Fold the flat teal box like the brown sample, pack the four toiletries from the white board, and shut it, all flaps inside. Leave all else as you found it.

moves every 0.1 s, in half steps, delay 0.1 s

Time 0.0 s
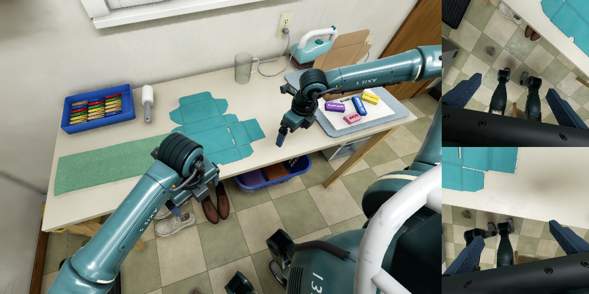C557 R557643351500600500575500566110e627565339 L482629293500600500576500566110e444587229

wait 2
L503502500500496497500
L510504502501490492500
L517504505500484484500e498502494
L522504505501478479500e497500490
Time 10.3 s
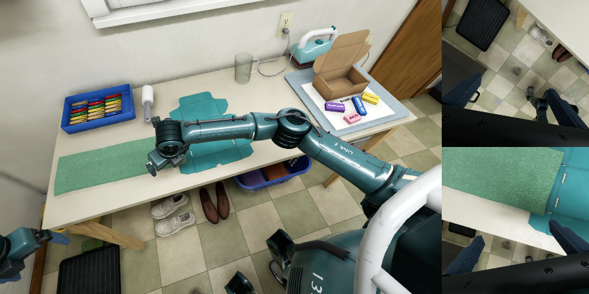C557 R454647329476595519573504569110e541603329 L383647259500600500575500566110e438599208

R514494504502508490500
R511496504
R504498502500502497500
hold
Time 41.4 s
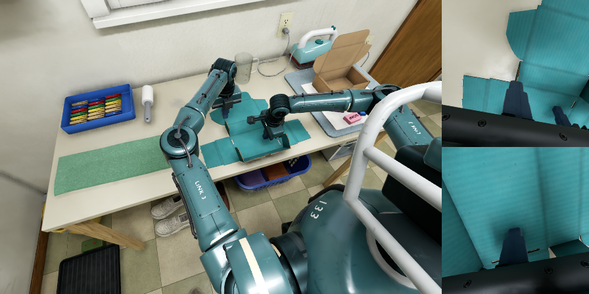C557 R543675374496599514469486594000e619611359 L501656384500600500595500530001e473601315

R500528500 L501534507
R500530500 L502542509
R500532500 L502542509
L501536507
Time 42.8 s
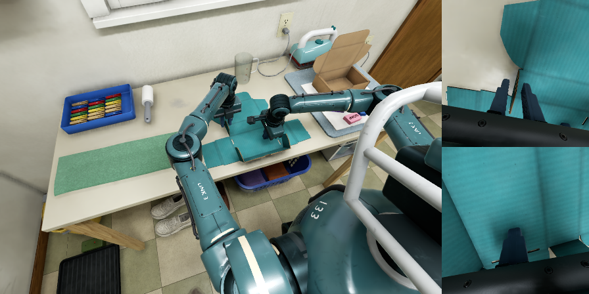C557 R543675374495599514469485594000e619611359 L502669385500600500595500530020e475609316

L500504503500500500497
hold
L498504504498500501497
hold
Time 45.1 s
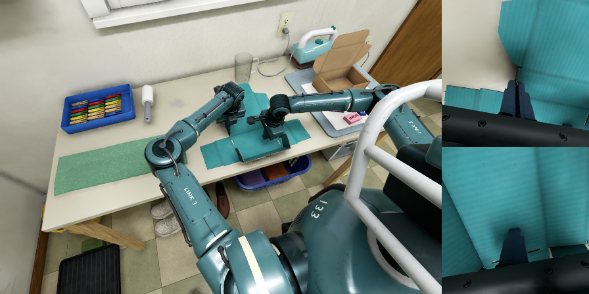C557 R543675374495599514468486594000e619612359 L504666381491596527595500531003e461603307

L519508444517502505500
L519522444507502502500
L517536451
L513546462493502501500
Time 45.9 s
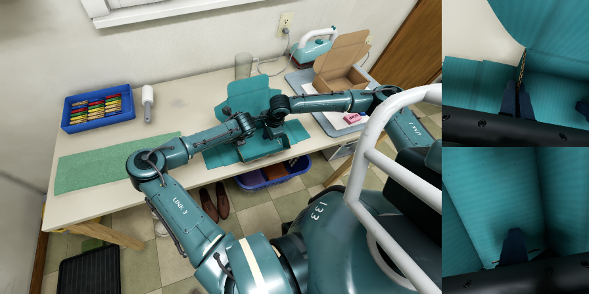C557 R543675374495599514468485593000e619612359 L509672366489592537595500530003e455607302

hold
hold
R501490502499502498540 L497518505497502500490
R503448500499502498540e507466502
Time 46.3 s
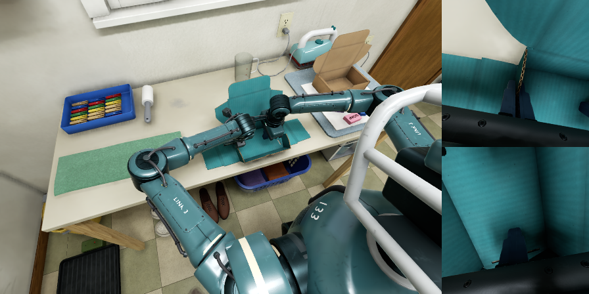C557 R543675374496599514468486594000e619611359 L509673366489592536595500530003e455607302

R504410499501500502540e513450500
R512402493501502502540e519446498 L497516500
R535432482497506500540
R556466473494512499540
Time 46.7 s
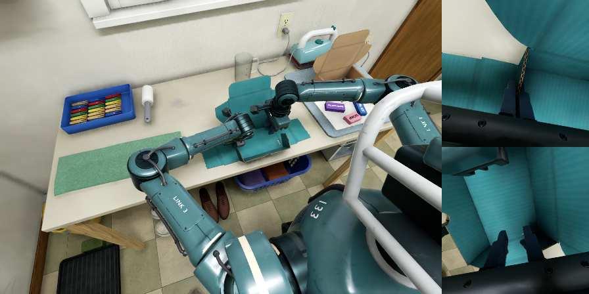C557 R545659372495599515469485594031e621603359 L508673367489592537596500530002e455607302

R569486465492516499540
R566492465493516501540
R542498479494510499540
R517502492499504498540
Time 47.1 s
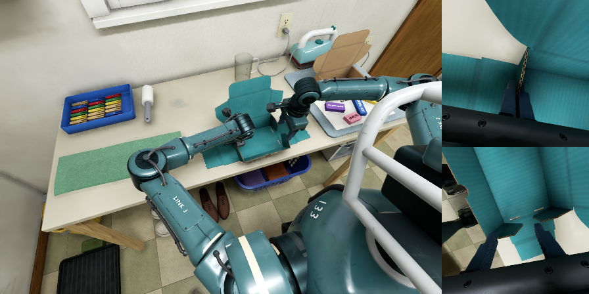C557 R559655365496599510479489597072e635601357 L508673367489592537595500530002e455607302

R500504500499500498538 L498516501497500500500
hold
R500502503
hold
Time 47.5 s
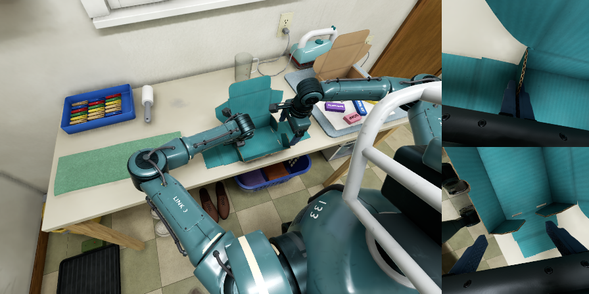C557 R559655365497599510479490597108e635601357 L508673367489592537595500530002e455607302

hold
R497522505
R493540511500498500500
R491538520
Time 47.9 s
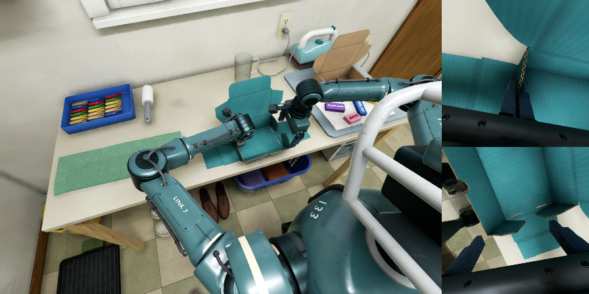C557 R558659366497599510478490597110e635603357 L508673367489592537595500530002e455607302

R490520529
R489510532
R488510533
R490520526
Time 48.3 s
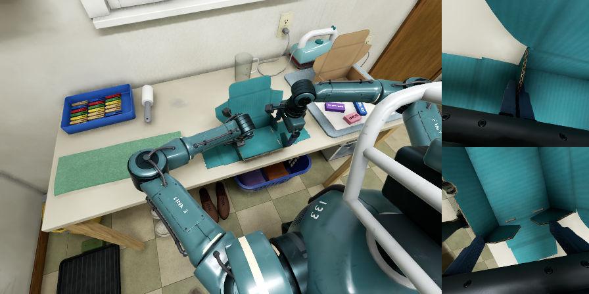C557 R557660371497600508478491597110e632604358 L508673367489592537595500530002e455607302

R495530517
R498540510
R498546510
R498546510
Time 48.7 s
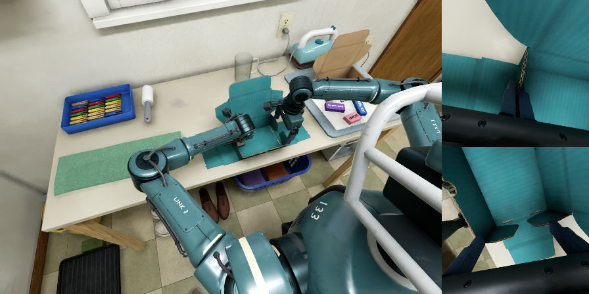C557 R556660371498600506477494597110e631605358 L508673367489592538595500530002e455607302

R497544513
hold
hold
R498520510e509496498
R497500505513504503500
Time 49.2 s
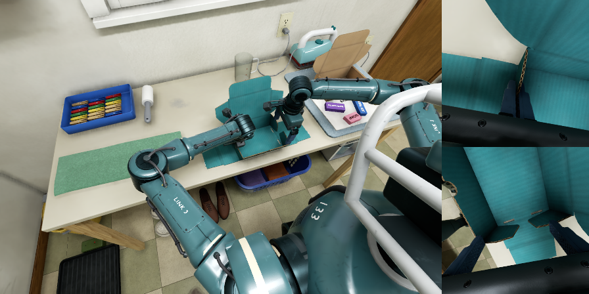C557 R556661371498600505477495597110e631604358 L508673367489592538595500530002e455607302

R501486494515504506500
R504476479516504507500 L497516500
R511482466516502507500
R513498462517500505500
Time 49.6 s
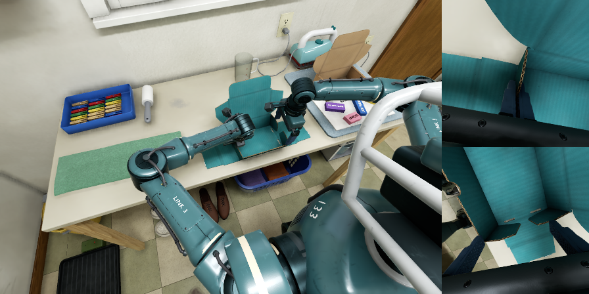C557 R557657368496599512479487597110e635602357 L508673367489592537596500530002e455607302

R511520468514500504500
R505532483511500504500
R498530504
R493520521500500500500
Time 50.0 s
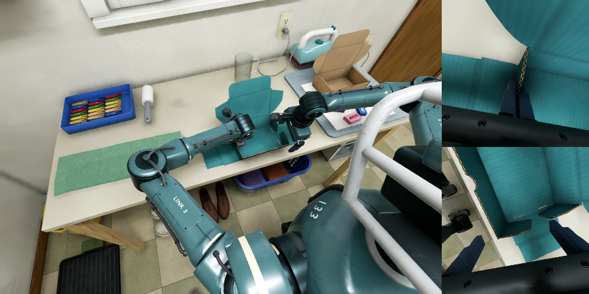C557 R559660362493597521479478595110e637603356 L508673367489592537596500530002e455607302

R489508532496500498500
R488500533493500498500
R488496533493500498500
R489498532493500498500
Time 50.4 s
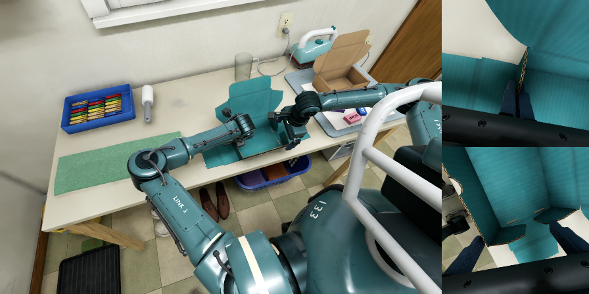C557 R557662367493598519479480596110e635605357 L508673367489592537596500530002e455607302

R492504525492500496500
R495512517492500496500
R496520508492500496500
R500526503490500498500
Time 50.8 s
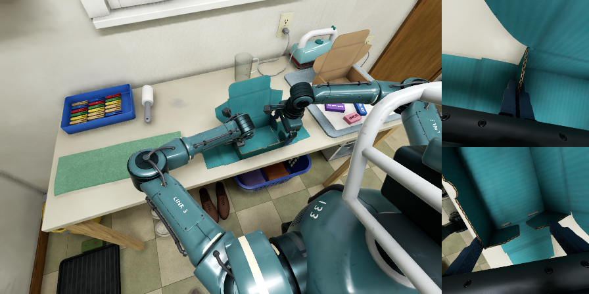C557 R555662372495599514479485597110e632605358 L508673367489592538595499530002e455607302

R501528502
hold
R501528502492500496500
hold
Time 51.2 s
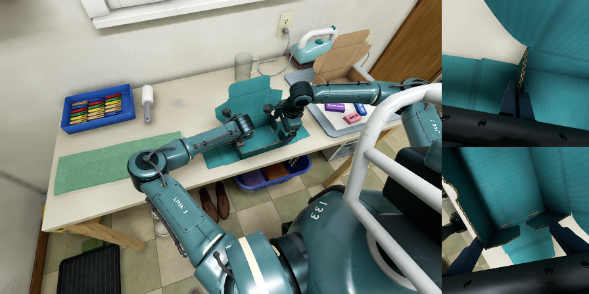C557 R555662372495599514479485597109e632605358 L508673367489592538595499530002e455607302

R501528502491500495482 L500516500494500499510
L500512500494500499507
R503530497e496506501 L498498501
R505532496e496508501 L502470490
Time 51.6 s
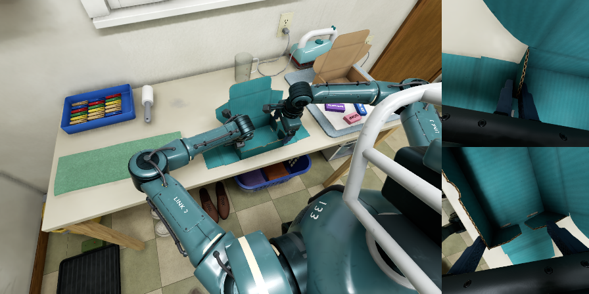C557 R555663373496599514480485597093e632605358 L508674366489593536595500530009e455607302

R505526496e498508501 L507448479e495484494
R503524497 L508434475e490460488
L500436472e490454485
L467448472490500498500
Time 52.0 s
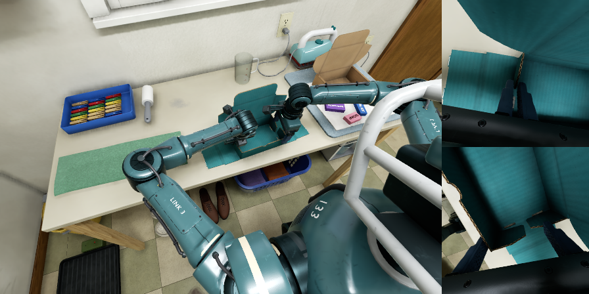C557 R555664372496599514479486597091e632605358 L509663362489593536596500530009e453600300

L432468473479500493500
L402488474472500491500
L394502477472500491500
L394518477472500491500
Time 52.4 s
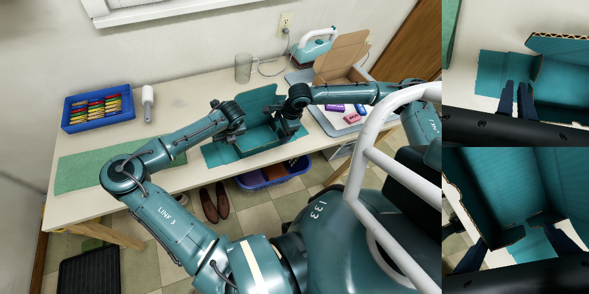C557 R555664372496599514479485597091e632605358 L498657356492596525596500530009e447599292

L402532476472500491500e473512457
L410548477474500493500
L424552482477500493500
L454538488
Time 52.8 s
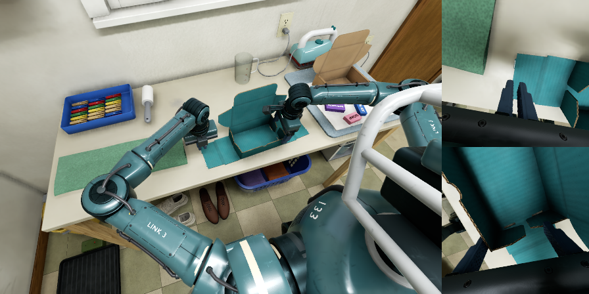C557 R555664372496599514479485597091e632606358 L475664351499600504596500530009e440603282

L482516497
hold
hold
hold
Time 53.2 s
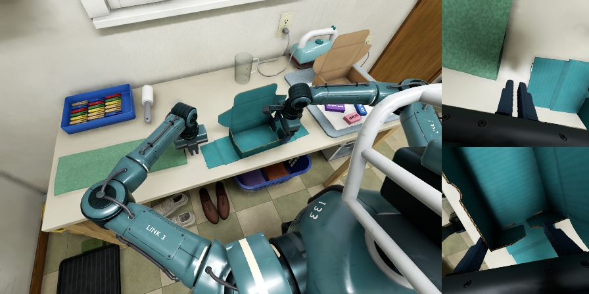C557 R555664372496599514479485597091e632606358 L471667349500600501596500530009e440604281

hold
hold
L501502504
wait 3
R503524500490500498494 L504522502499498498500
